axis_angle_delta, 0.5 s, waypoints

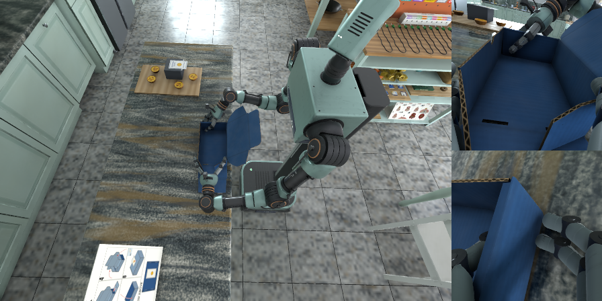R 508 -117 905, 56 47 -68, 30 -88 -37, 27, tips 0 -24 145, 12 24 146, -12 17 144. L 470 108 945, 0 -100 -6, -99 -1 15, 126, tips 0 78 144, 12 -80 144, -12 -77 146. Base. Camera 411 538 1910, -2 -45 -89, -100 -2 3

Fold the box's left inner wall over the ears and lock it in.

right position: 0.0 -0.2 0.4; rotation: 0.20 -0.53 0.82 1.7; gripper: 4.0; thumb: 0.0 -0.2 0.1; index: 0.0 0.0 0.0; middle: 0.0 2.1 0.5
left position: -0.1 0.0 -0.9; rotation: 0.14 -0.99 0.01 2.5; thumb: 0.0 -0.2 0.1; index: 0.0 0.0 0.0; middle: 0.0 0.4 0.2
base: 0.0 0.0 0.0
